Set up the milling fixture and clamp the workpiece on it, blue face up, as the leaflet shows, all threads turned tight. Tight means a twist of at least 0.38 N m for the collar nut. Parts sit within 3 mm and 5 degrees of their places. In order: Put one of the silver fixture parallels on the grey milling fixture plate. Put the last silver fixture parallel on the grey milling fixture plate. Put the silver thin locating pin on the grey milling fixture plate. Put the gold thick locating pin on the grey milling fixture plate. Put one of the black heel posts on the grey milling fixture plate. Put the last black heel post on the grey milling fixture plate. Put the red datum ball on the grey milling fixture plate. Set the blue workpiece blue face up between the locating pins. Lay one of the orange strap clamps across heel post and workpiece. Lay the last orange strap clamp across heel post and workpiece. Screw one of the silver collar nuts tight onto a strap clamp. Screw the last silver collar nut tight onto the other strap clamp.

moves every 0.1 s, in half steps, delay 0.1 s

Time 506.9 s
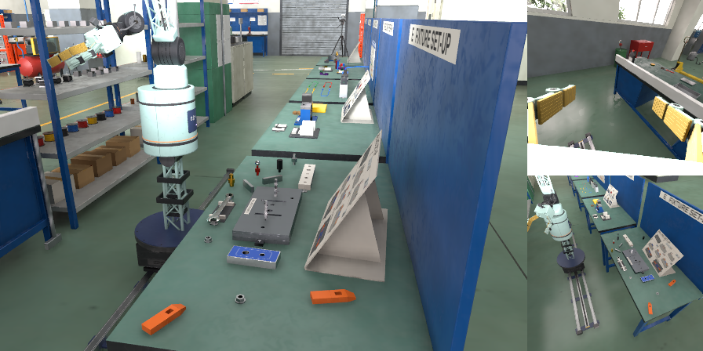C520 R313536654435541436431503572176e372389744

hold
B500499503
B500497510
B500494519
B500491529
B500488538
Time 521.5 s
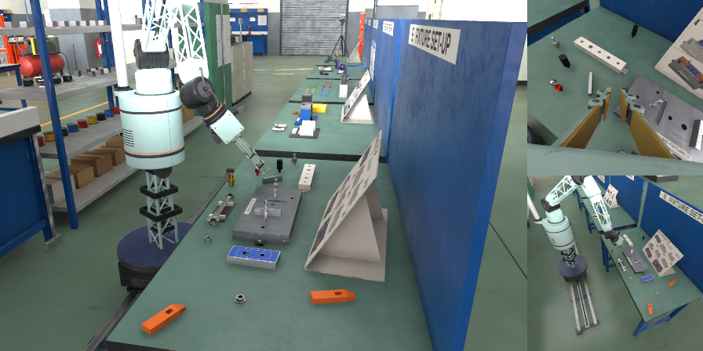C520 R499618606559579517530498405021e425449644

R505510578503478501500
R507514562504482502500
R509518544506488501500
R510522522
R507520507
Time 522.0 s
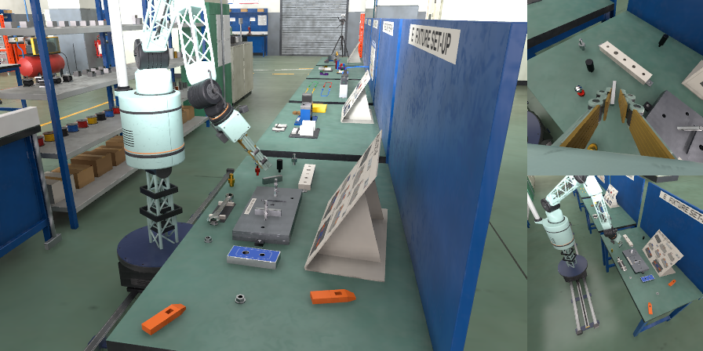C520 R500622624556578527543500410021e431450647

R504508502
hold
hold
hold
R504512502500500500509
R510522505
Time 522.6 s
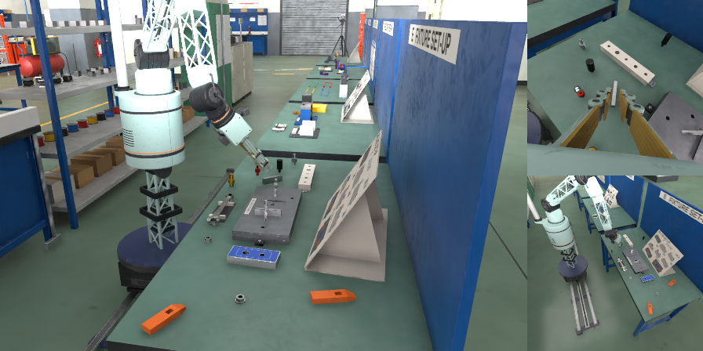C520 R501623624556578528544500410021e431451646

R514530507
R513530509
R512528507
R510524505
R508518505498498501500
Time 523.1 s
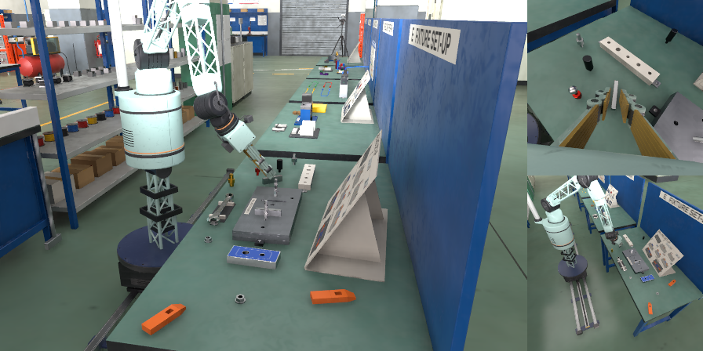C520 R505631626556578528544501410030e436458644

R507512503
hold
hold
hold
hold
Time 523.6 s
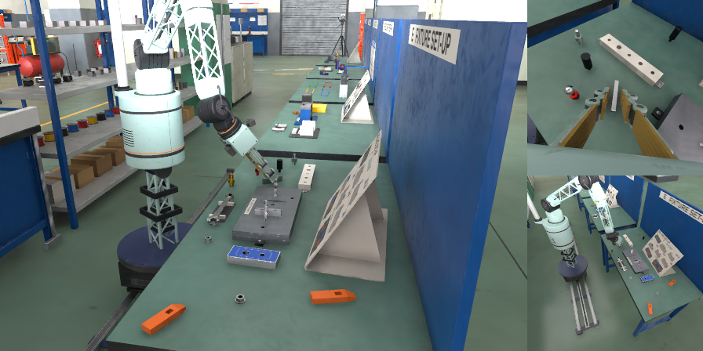C520 R506634626555579528545500411030e437459644

R500500500500500500480
hold
hold
hold
R500498500500500500497
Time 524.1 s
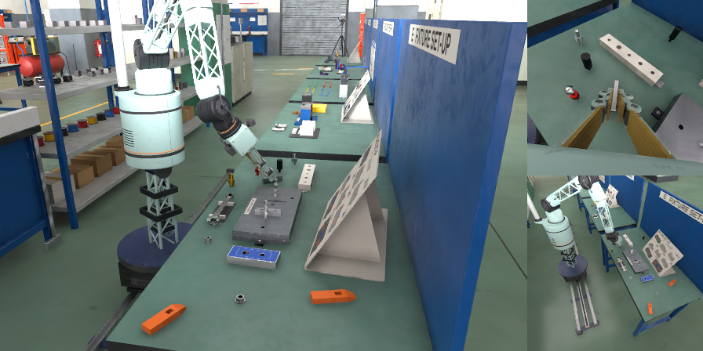C520 R506634626555579528545500411011e437459644

R500488500
R500472500
R499452498
R500438496500502500500
R500424488502506499500
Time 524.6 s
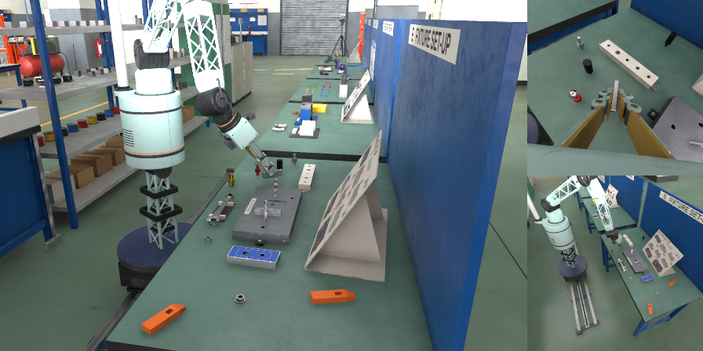C520 R506626626555579527544500410011e436454647

R500418478502512499500
R500418460500520500500
R500424445500524500500
R500438426502526499500
R500454412502528499500
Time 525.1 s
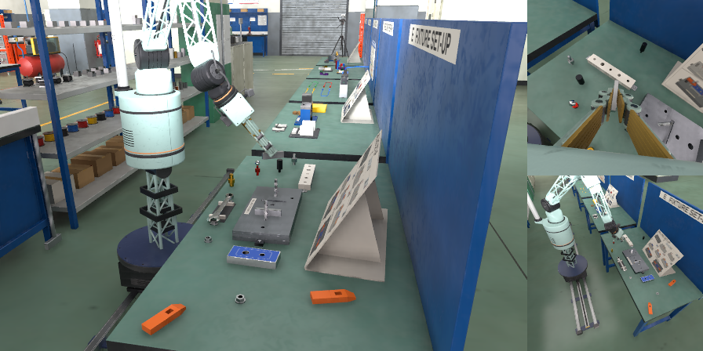C520 R506603613560579516526500403011e427437655

R501472405500528500500
R499486403499528498500
R498502401498528497500
R498512401496528498500
R499524406497530499500
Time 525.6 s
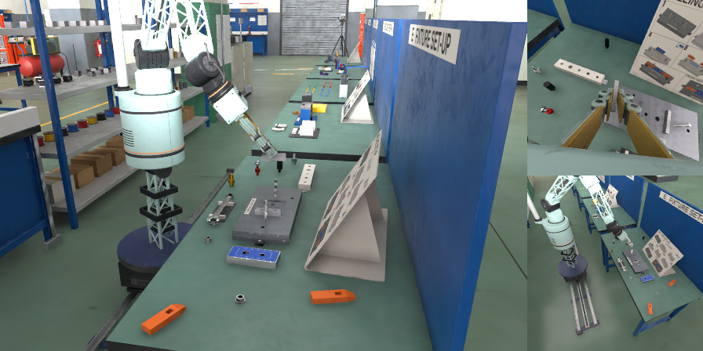C520 R505601586562579501501501400011e424440651

R502536413497528499500
R501544431496524498500
R499548453494520499500
R499552469496514500500
R501558480
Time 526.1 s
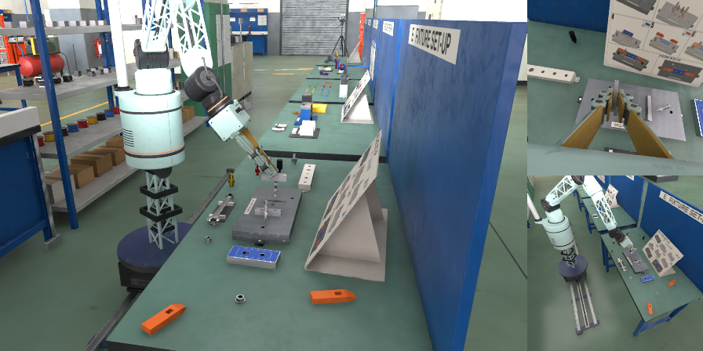C520 R505612570561579490482501402011e426452643

R500558488497504499500
R500548496
R500536500
R500526500
R499512503
